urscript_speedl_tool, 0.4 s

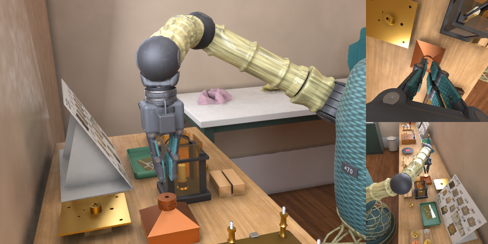R -50 309 697, 0 100 -1, 96 0 27, 11. Camera 462, -1 28 96, 100 4 0

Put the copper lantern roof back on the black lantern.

speedl(in_tool([0.000, -0.001, 0.112, 0.00, 0.00, 0.00]), a=5)
rq_move(130)
